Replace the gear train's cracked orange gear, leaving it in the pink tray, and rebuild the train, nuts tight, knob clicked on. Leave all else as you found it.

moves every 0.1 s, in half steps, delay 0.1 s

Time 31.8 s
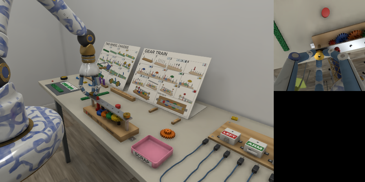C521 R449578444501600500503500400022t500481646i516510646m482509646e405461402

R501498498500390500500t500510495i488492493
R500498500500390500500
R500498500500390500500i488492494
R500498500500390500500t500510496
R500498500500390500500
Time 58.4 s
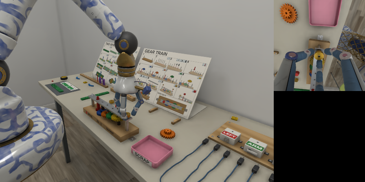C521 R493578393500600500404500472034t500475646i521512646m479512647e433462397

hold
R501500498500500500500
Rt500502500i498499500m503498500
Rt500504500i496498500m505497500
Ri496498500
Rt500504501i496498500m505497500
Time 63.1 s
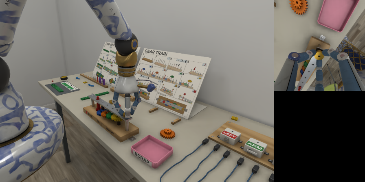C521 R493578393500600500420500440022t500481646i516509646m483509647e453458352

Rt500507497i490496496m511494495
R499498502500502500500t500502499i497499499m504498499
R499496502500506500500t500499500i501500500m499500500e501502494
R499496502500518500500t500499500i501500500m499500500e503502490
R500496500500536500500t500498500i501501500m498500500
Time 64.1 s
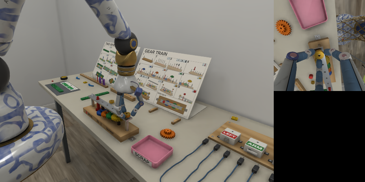C521 R493577393500600500401500515030t500477646i519511646m479511646e451457355

R500500500498606499500t500499500
R500500500499606502500t500499500i501501500
R500500500499608502500
R500500500498608499500
R500500500498606499500
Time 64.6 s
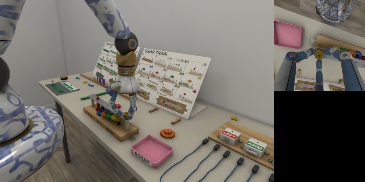C521 R493578393500600500461500592033t500476646i521512646m479512647e448455362

R500500500500606500500
R500500500500608500500
R500500500500608500500
R500500500500608500500
R500500500497608501500
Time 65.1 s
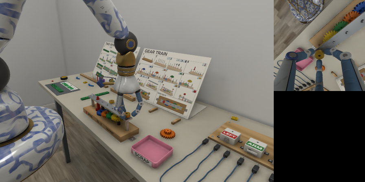C521 R493578393500600501558499581033t500476646i521512646m479512647e445455368

R498500499497606501500
R500500500500606500500
R500500500501608498500
R500500500498608499500
R500500500498606499500
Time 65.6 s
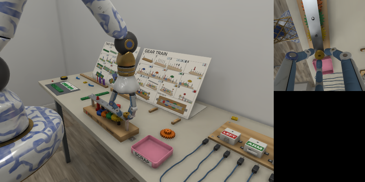C521 R493578393500600500600500493033t500476646i521512646m479512647e442455373

R500500500500608500500
R500500500500608500500
R500498500498606499500
R500498500498606499500
R500500500498608499500
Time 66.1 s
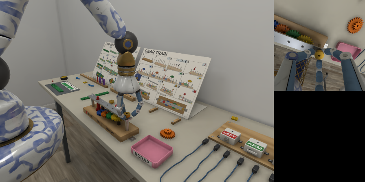C521 R493578393500600500546500411033t500476646i521512646m479512647e440456380

R500502500498608499500
R500500500499606497500e490504517
R500498500501606498500
R500500500500608500500
R500502500498608499500e484512539
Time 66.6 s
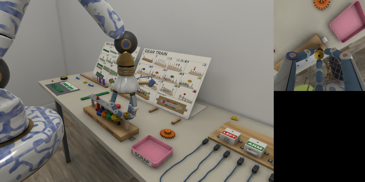C521 R493578393500600501449500414033t500476646i521512646m479512647e437457385

R500500500498606499500
R498498499500600500500
R500500500500562500500
R500500500498522499500
hold
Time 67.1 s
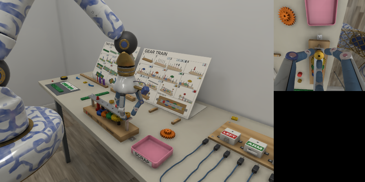C521 R493578393500600500403500476033t500476646i521512646m479512647e434460394

R500500500
Rt500502500i499499500m502499500
Rt500504500i497498500m504498500
Rt500504500m504498500
Rt500504500i497498500m504498500
Rt500504500i496498500m501500500
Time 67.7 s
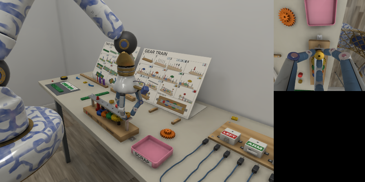C521 R493578393500600500403500476027t500480646i519511646m481510647e433460394

Rt500499500
Rt500501500i501500500m502499499
Rt500505498i496497498m507496497
Rt500509497i491495496m511493495
Ri491495496
R500500500500492500500t500508497m511494495
R500500500502454501500t500508496
R500500500502412501500
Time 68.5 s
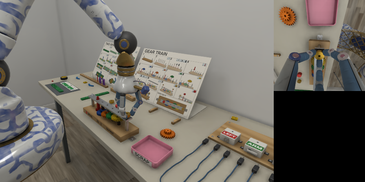C521 R493578393500600500405500469022t500481647i516510646m483510646e433460394

R498500499500392500500t500509496i491494495m511493495
R498498499500390500500i490493494m512492494
R500500500499390502500t500511495i489492494m514492493
R500500500499390502500
R500498500502390501500
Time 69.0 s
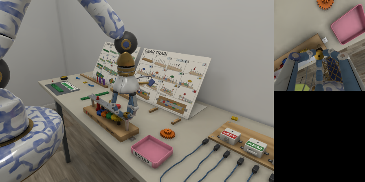C521 R493578393500600499475499403022t500481646i516510646m483509646e437457386

R498500499502390501500
R498500499502390501500
R500500500502390501500
R500500500500390500500
R500498500500390500500
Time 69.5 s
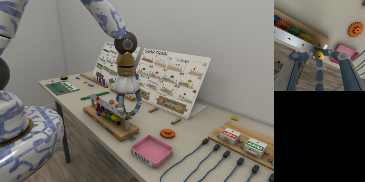C521 R493578393500600500571500430022t500482646i516510646m484510646e440456379

R498500499501390503500
R498500499501390503500
R500500500502390501500
R500500500500390500500
R498500499500392500500
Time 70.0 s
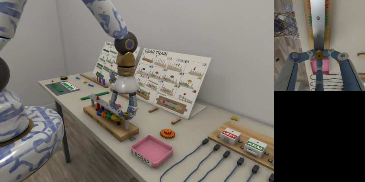C521 R493578393500600500596500526022t500482646i516510646m484510646e443455373

R500500500502390501500i489491494m513491493
R500500500502390501500
R500500500500390500500
R500500500500390500500
R500498500500390500500
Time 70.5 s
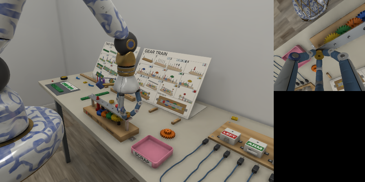C521 R493578393500600500526500597022t500482646i516510646m483509646e445455367

R500498500500390500500
R500500500500390500500
R500500500502390501500
R500498500502390501500
R500498500500390500500
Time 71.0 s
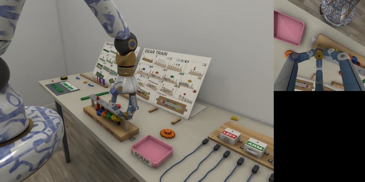C521 R493578393500600500429500571022t500481646i516509646m483509646e448456361

R500500500500390500500
R500500500502390501500i490490494
R500498500502392501500
R500498500501390498500
R500500500501398498500
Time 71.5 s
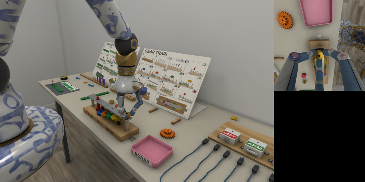C521 R493578393500600500403500475022t500481646i516509646m483509646e452457354

R500498500502436501500
Re508506486
R500500500500498500500t500509496i491492495m510493495
Rt500508497i493494496m508494496
hold
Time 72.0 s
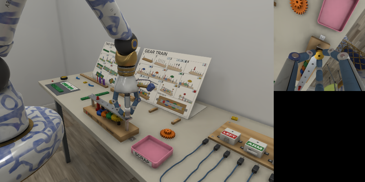C521 R493578393500600500420500440022t500481646i516509646m483509646e454459350

Rt500506497i495495497m506495497
R500498500t500502499i498498499m502498499
R500496500500504500500t500499500i501500500m500501500e502502492
R502496501500518500500t500499500i501501500m499501500e504502489
R500496500500536500500t500499500i501501500m499501500
R500498500500564500500t500498500i502501500m498500500
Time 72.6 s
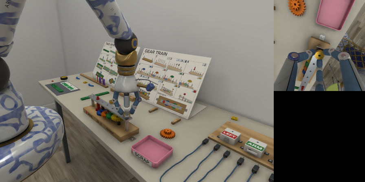C521 R493577393500600500414500448026t500479647i518510646m482511647e455459349

R499500502500592500500t500497500m498501500
R500500500500606500500
R500500500499608502500i501501500
R500500500497606501500
R500500500498606499500i501501500m499500500
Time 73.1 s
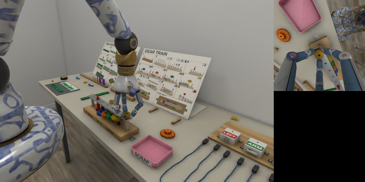C521 R493577393500600500406499534031t500476647i520511646m480512647e451457355

R500500500498608499500
R498500499500608500500
R500500500500606500500
R500500500500606500500i500501500
R500500500499608502500
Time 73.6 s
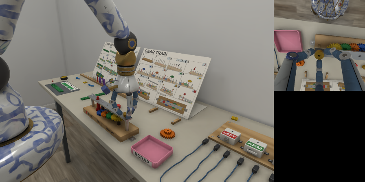C521 R493577393500600500480500598033t500476647i521512646m479512647e448455362

R500500500499608502500
R500500500498608499500t500499500
R500500500498608499500
R500500500500606500500
R501500498500606500500
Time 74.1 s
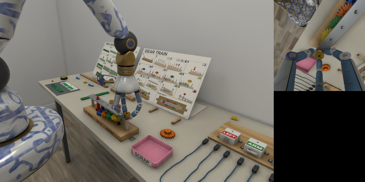C521 R493577393500600500573500568033t500475647i521512646m479512647e445455368

R500500500500608500500
R500500500498608499500
R500500500498608499500
R500500500500608500500
R498500499500606500500
